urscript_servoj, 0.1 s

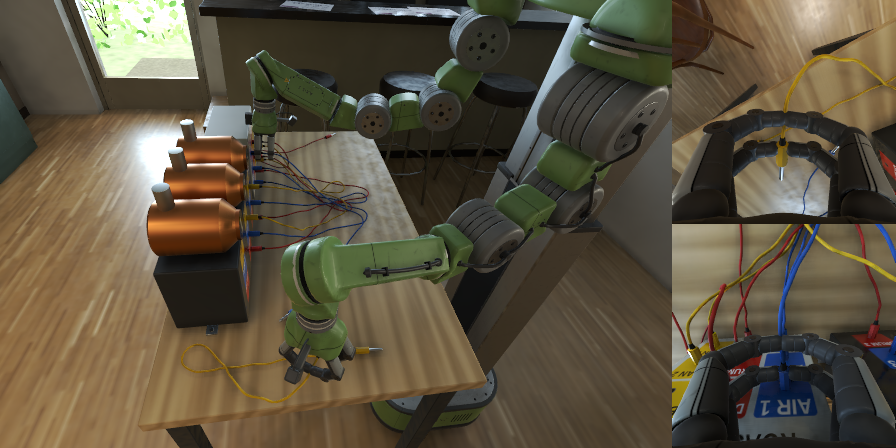R joints 13 16 46 52 125 143 22, 583 -311 128, 6 0 -100, 1 100 0, 0, tips 19 -6 129, 18 3 129, -18 11 129, -18 -12 128. L joints 20 -12 79 39 129 137 -100, 481 336 97, -1 -3 -100, 87 -49 0, 0, tips 18 6 130, 18 -5 130, -18 -13 128, -18 10 128. Torso joints 708. Base. Camera 519 621 672, -14 -74 -66, -99 13 6
servoj([0.2289, 0.2817, 0.8026, 0.8995, 2.1749, 2.4999, 0.3790]) # right
rq_move(255) # right
set_thumb([0.019, -0.006, 0.129]) # right
set_index([0.018, 0.003, 0.129]) # right
set_middle([-0.018, 0.011, 0.129]) # right
set_ring([-0.018, -0.012, 0.128]) # right
servoj([0.3410, -0.2163, 1.3799, 0.6850, 2.2556, 2.3969, -1.7496]) # left
rq_move(255) # left
set_thumb([0.018, 0.006, 0.130]) # left
set_index([0.018, -0.005, 0.130]) # left
set_middle([-0.018, -0.013, 0.128]) # left
set_ring([-0.018, 0.010, 0.128]) # left
set_torso([0.708])
set_base([0.000, 0.000, 0.0000])

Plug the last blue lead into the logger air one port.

servoj([0.2258, 0.2866, 0.7964, 0.8961, 2.1752, 2.4919, 0.3830]) # right
rq_move(254) # right
set_thumb([0.019, 0.013, 0.113]) # right
set_index([0.018, -0.025, 0.104]) # right
set_middle([-0.018, -0.019, 0.105]) # right
set_ring([-0.018, 0.017, 0.106]) # right
servoj([0.3391, -0.2032, 1.3699, 0.6778, 2.2568, 2.3939, -1.7457]) # left
set_thumb([0.018, -0.013, 0.113]) # left
set_index([0.018, 0.025, 0.103]) # left
set_middle([-0.018, 0.016, 0.107]) # left
set_ring([-0.018, -0.019, 0.105]) # left
set_base([0.000, 0.000, 0.0015])
